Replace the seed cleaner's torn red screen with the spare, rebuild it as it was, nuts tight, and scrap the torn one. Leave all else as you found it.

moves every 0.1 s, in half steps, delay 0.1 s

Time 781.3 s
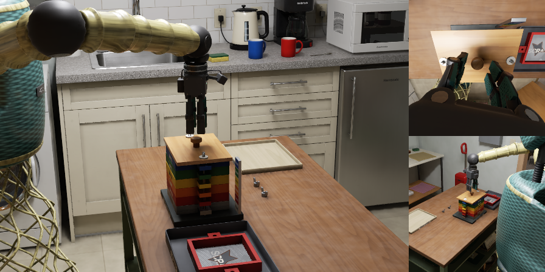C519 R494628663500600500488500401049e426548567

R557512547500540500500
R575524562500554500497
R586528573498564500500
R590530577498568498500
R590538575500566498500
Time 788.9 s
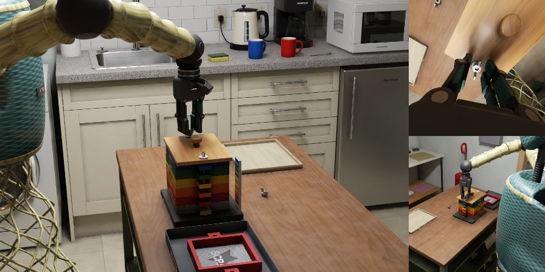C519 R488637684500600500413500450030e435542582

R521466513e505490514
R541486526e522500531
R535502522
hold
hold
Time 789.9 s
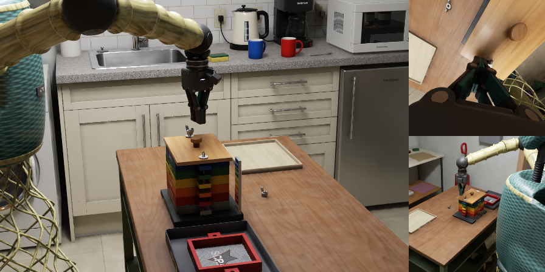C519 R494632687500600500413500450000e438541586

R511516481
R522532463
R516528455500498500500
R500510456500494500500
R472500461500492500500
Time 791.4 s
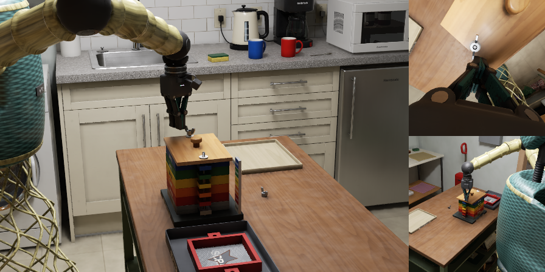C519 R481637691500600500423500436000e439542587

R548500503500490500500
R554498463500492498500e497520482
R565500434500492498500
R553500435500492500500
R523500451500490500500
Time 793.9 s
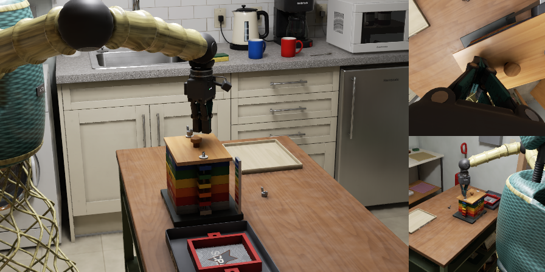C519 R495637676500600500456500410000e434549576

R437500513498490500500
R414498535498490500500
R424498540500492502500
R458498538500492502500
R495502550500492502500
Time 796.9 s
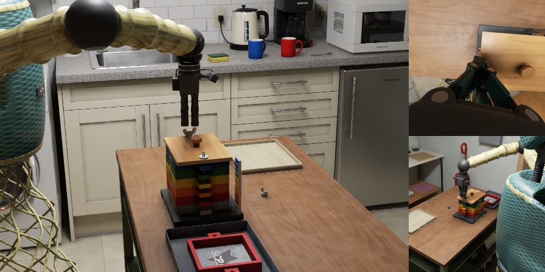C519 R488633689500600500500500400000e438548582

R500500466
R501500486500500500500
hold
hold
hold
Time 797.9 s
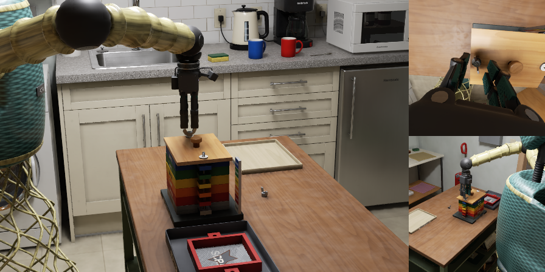C519 R488631684500600500499500400040e436547579

R542492498500528500500
R572504496500546500500
R596512495500562500503
R612518492500572500500
R616522492498576500500
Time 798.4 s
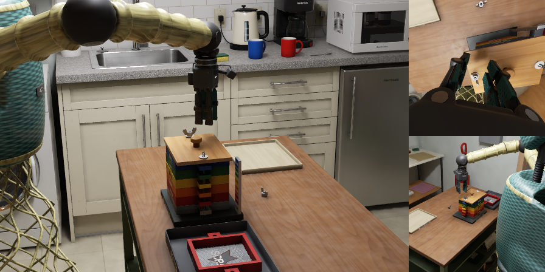C519 R506631682499600500460500408043e441547587

R616532492498576498500
R610548494500572496500
R594570493500562498500
R578588494500550498500
R558606497498538498500
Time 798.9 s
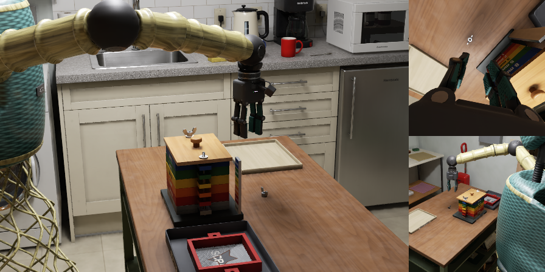C519 R534644680499600500413499451043e452557601

R540612498498528496500
R524614499500516496500
R512606499500508498500
R504582498500504498500
R500556500
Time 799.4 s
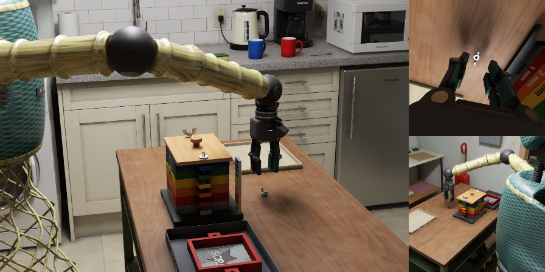C519 R543673679499600500405499468043e458572608

R498530502
R498514502
hold
hold
hold
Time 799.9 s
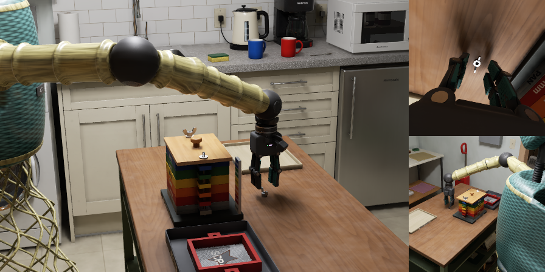C519 R543679679500600500405500468043e458575608

R498512502500500500495
R498526502500500500491
R498536502
R498534502
R498524500
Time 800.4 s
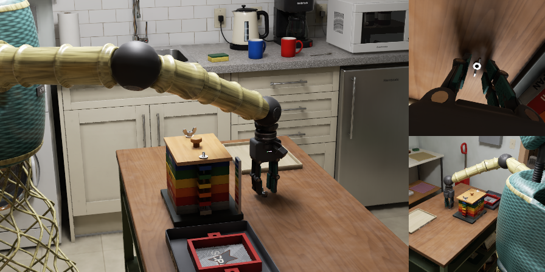C519 R543685680500600500405500468034e459579609

R500514500
R500506500
hold
R500498500500500500466
hold
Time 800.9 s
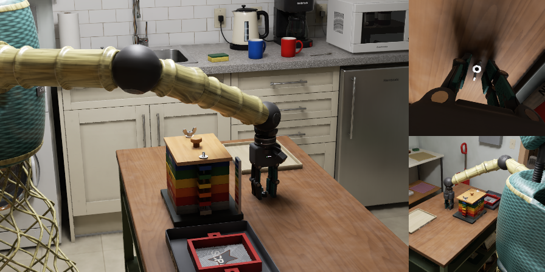C519 R543687680500600500405500468034e459580609

R500500500
hold
hold
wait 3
R500484500
R498464500
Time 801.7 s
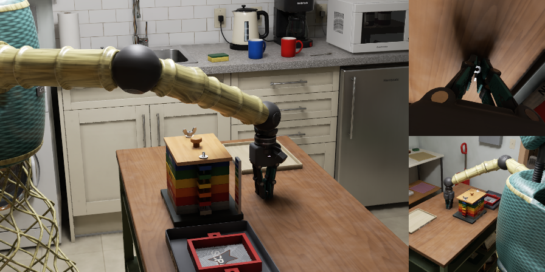C519 R543687680500600500405500468012e459579609

R498432498500498500500
R494406496500496500500
R489386491500494500500
R481380483500490502500
R471382474500486502500
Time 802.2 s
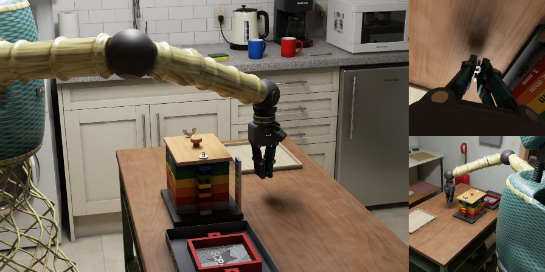C519 R541664678501600500406501465012e454564602

R460390464500480502500
R447402451500472502500
R435416439500468502500
R422436430500462502500
R414452423500458502500
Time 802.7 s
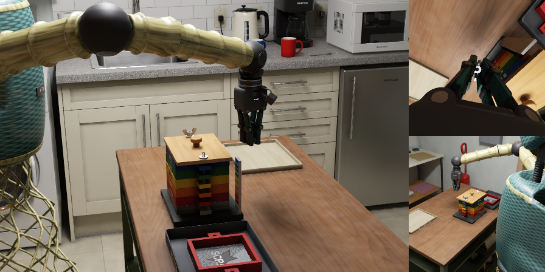C519 R527638665501600500417501444012e440550583

R411464419500456502500
R411470419500456502500
R416476426498458502500
R428478436498462502500
R449490455500474504500
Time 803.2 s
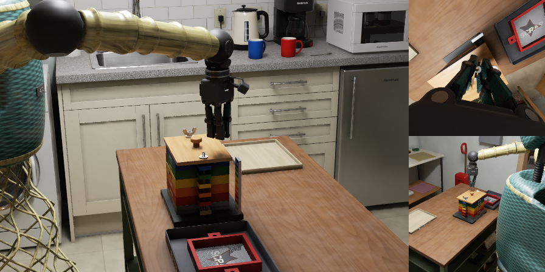C519 R504629645501600500446501416012e418548560

R469506474500484504500
R485526489
R496538496
R498532500
R500518500
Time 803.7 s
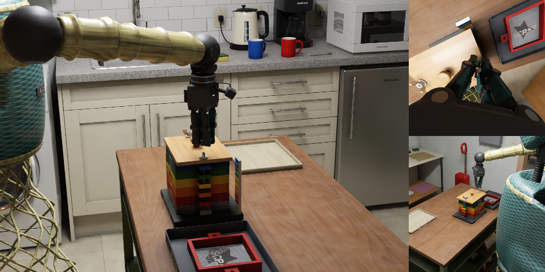C519 R498634639499600500454500411012e415551556

R500506500500498498500
hold
hold
R500510502
R500518504
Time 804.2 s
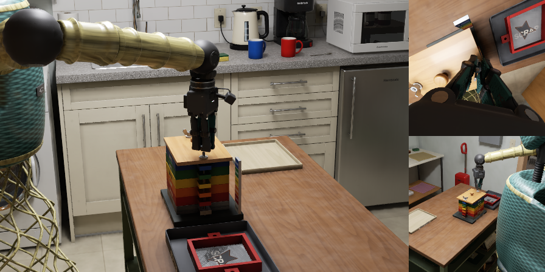C519 R498636639500600500455500411012e415552556

R498520502
R498514502500508500500
R500506502500544500500e502504500
R500504502500582500500
R500498502500596500500
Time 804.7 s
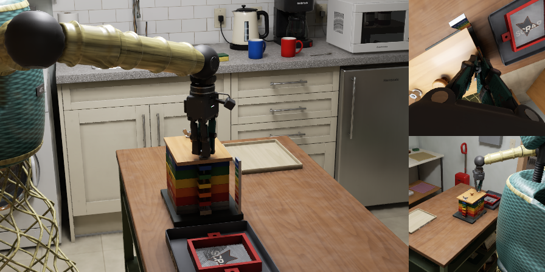C519 R498639639500600500437500423012e416552556

R500492502500590500500
R498490502500558500500
R498490502500522500500
hold
hold
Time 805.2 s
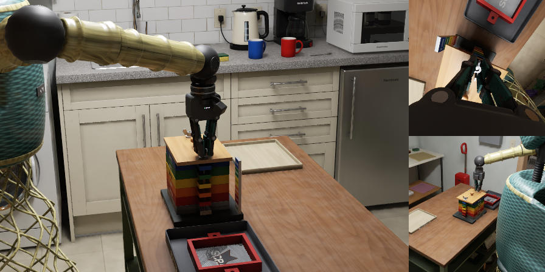C519 R498639639500600500406500466012e416550557

R498490502500500500518
hold
hold
hold
R502492500
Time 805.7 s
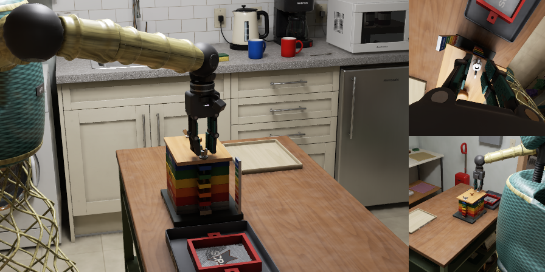C519 R498637639500600500406500466030e416549557

R502470500
R512460505
R535476514
R543494518
R527502511
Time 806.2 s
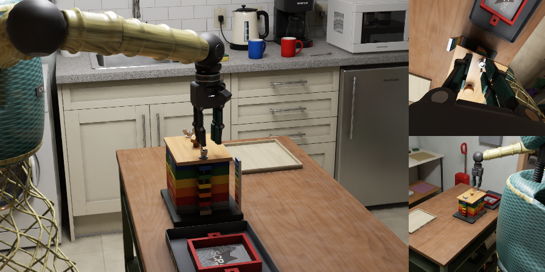C519 R504632641500600500406500466030e419547561

hold
R496498500
R498500502500500500470
hold
hold
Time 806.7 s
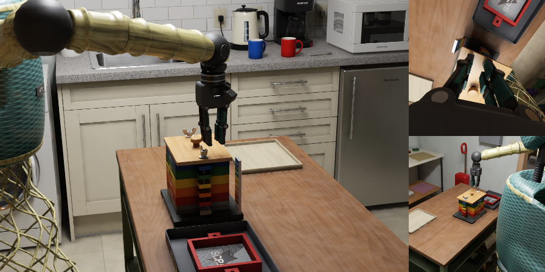C519 R505632642500600500406500466002e419547561

hold
R503506490
R512524469
R512532455500498500500
R501520454500494500500
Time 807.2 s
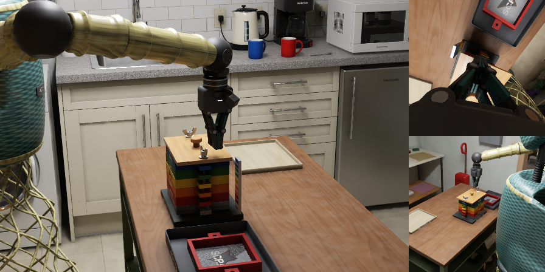C519 R506636636499600500406500465000e418550559

R482502461500492498500
R454496468498492498500e456508462
R441498481498492500500
R448498499500492502500
R456500530500490502500
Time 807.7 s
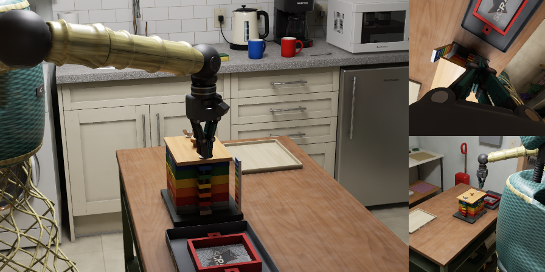C519 R496636629500600500409500458000e409551551

R456500571500490500500
R461498586500492500500
R480498569500492500500
R511500547500492502500
R542502540500492502500
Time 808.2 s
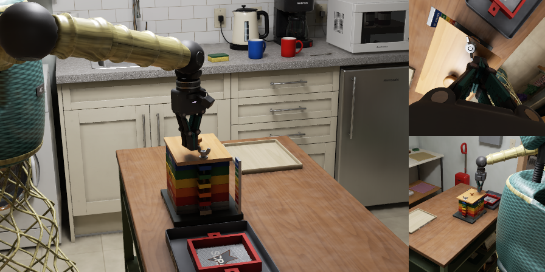C519 R490637646500600500413500451000e415548557

R558500531500490500500
R551500511500490500500
R545500478502492500500
R553500437502492498500
R550500421500490498500e487524479
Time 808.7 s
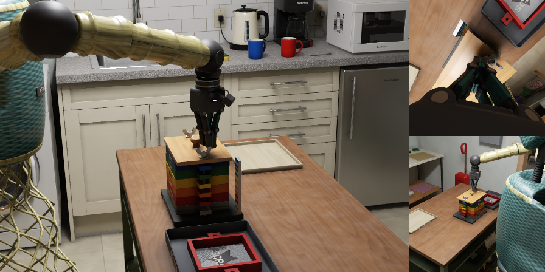C519 R504637643500600500417500444000e421550562

R527502438500490500500e483518477
R496500456500492500500e475508475
R464496458500492498500e456504462
R446498465498492498500e450504459
R449500483498492500500
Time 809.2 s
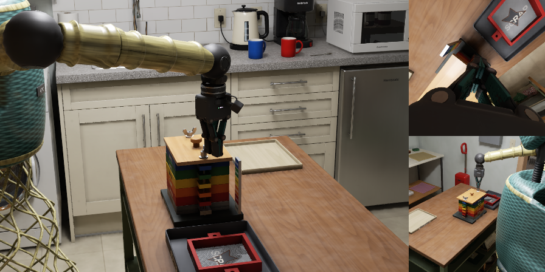C519 R501637630501600500422501437000e412553553

R451500519500490502500
R441500557500490502500
R440498571500490500500
R461498560500492500500
R497500548500492502500
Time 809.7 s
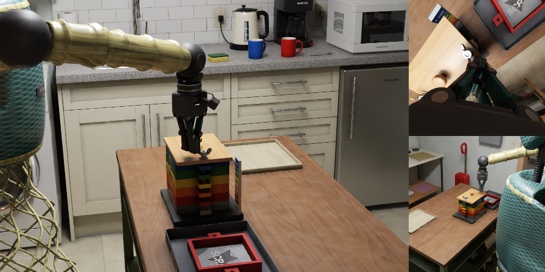C519 R488637641501600500428501431000e411551553

R531502550500492502500
R549502545500492500500
R547500525500490500500
R549498489500490500500
R566500452502492500500
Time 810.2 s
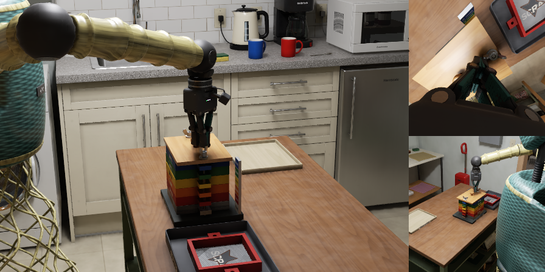C519 R499637648500600499434499425000e421550562

R569502438502492500500
R543502448500490498500
R508498456498490498500e481516477
R475496449500492498500e460510462
R457498450500492500500e450504457
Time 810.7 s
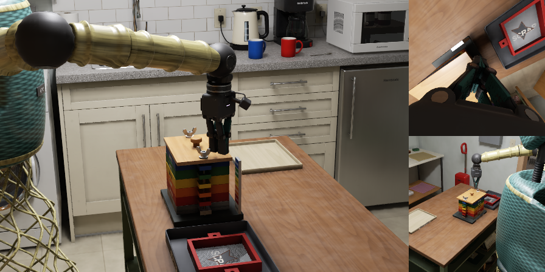C519 R506637634500600500440500420000e417554557

R454500470500492500500e460502468
R448500507500492500500e473502479
R428500542498490500500e479496485
R423498554498490500500
R448498547500492500500
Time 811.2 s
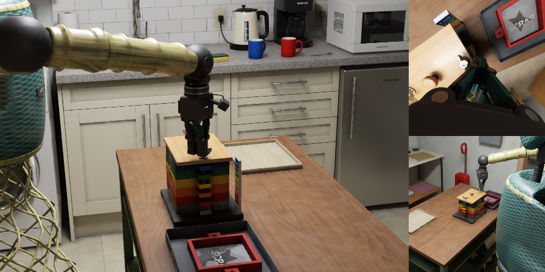C519 R490637636501600500447500415000e409553551

R487500547500492502500
R519502557500492502500
R535500556500492502500
R538500536500490500500
R550500503500490500500
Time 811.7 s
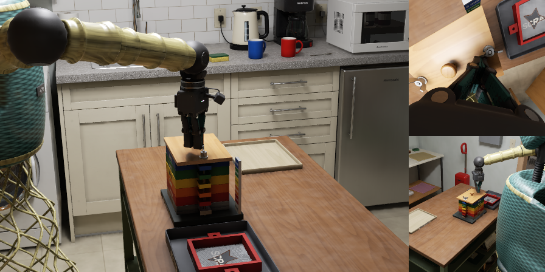C519 R493637648500600499454499411000e419551559

R577500472502492500500
R582500457502492500500
R556502461500490500500
R520500459500490498500
R491498444500492498500
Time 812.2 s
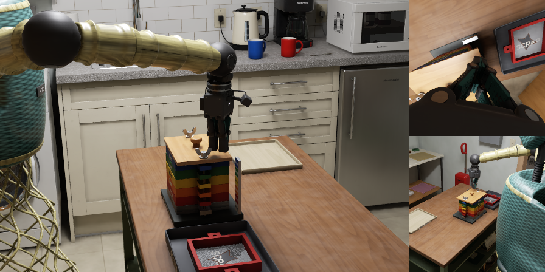C519 R508638639499600500462500408000e421554560

R473498441500492498500
R464500460500492498500e460510464
R447500491498492500500e464508470
R421498518498490500500
R414498533500490500500
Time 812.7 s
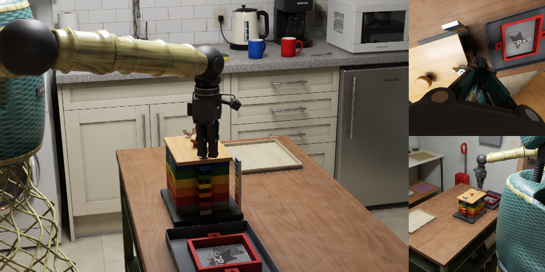C519 R496638632500600500469500405000e410555551

R438496533500492500500
R474500541500492502500
R503502560500492502500
R519502563500492502500
R528500545500490502500
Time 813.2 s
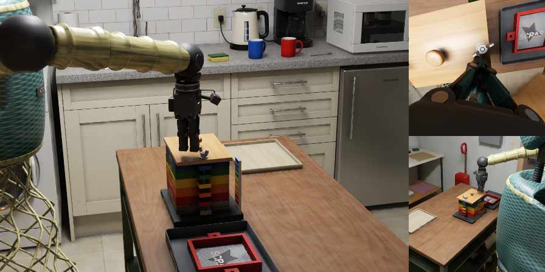C519 R490638645500600500476500403000e414553555

R537498518500490500500
R548496493502492500500
R543488486502494500500
R524474491500496498500
R503472488
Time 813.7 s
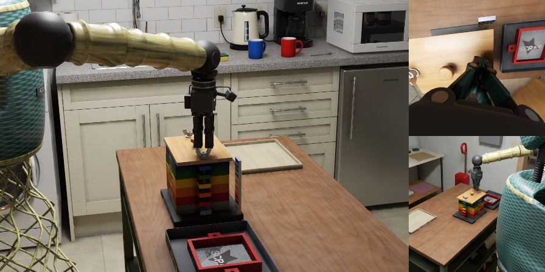C519 R499635645500600500483500401000e419552559

R492482470
R492496462500500500540
R497502476
hold
hold
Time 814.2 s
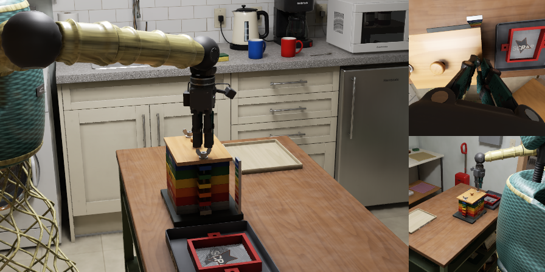C519 R498633639500600500483500401037e415552555

hold
hold
hold
hold
hold
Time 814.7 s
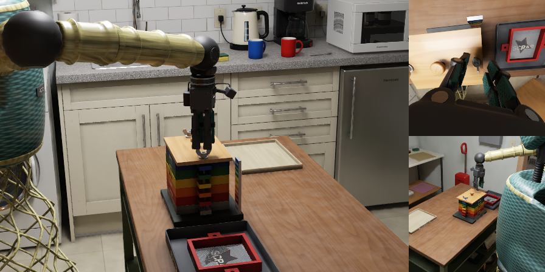C519 R498633639500600500483500401040e415552556

R500498502500486500500
R500500500500470500495
R500504500500446500500e502516496
R500510502500428500495
R500522502500442500500
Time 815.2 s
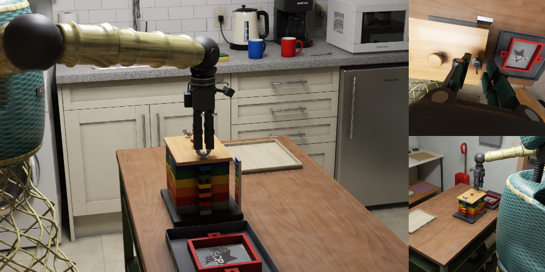C519 R498634639500600500521500402034e415555555

R500532502500470500500
R500530502500490500500
R500516500500498500466
R498506500
hold
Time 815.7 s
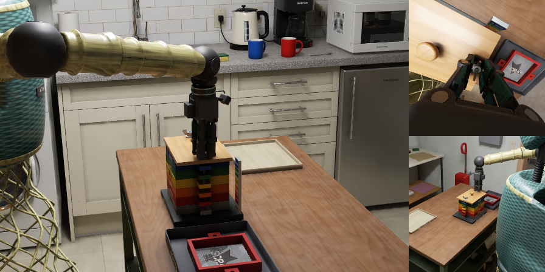C519 R498640639500600500534500406013e416557555

hold
hold
hold
R500500502500540500500
R500500502500582500500
R500500502500596500500
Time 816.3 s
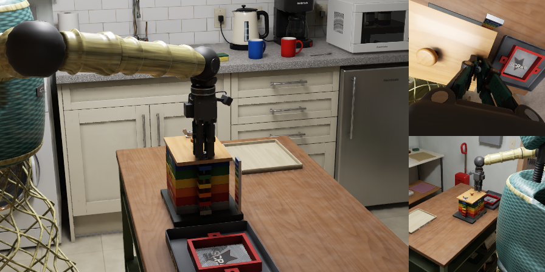C519 R498640639500600500505500400012e416556555

R500500502498596500500e500492502
R500500502498598500500
R500500502500598500500
R500500502500598500500
R500500502498592500500
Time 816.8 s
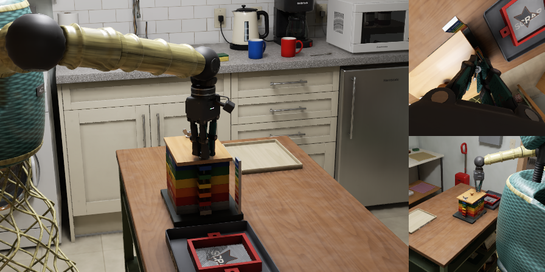C519 R498640639500600500424500435012e416553556

R500500502498558500500
R500500502500522500500
hold
hold
R500500502500542498500
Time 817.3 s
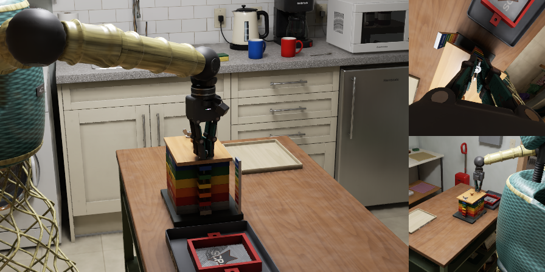C519 R498640639500600500410500456012e416552557

R500500502500582498500e500496502
R500500502500598500500
R500500502500600500500
R500500502500600500500
R500500502498600500500
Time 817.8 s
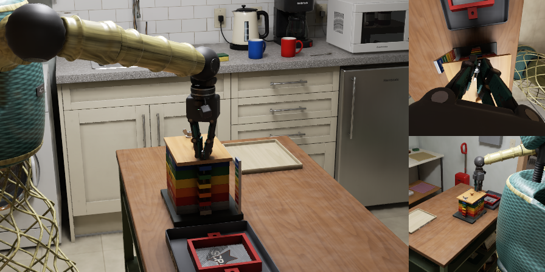C519 R498640639500600500408500538012e416548558

R500500502498600500500
R500500502500600500500
R500500502500600500500e500486506
R498500502498594500500
R500500502498560500500
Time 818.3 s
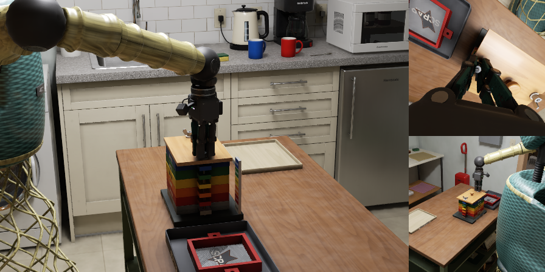C519 R498640639500600500473500596012e416543560

hold
R500500502500510500500
hold
R498500502500508500524
hold
hold
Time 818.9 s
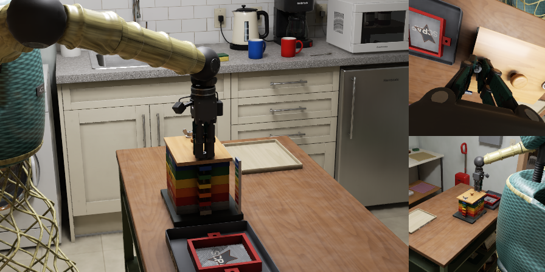C519 R498640639500600500480500598019e417543561

hold
R500496500
R500482500
R500466502
R500446504500496500500
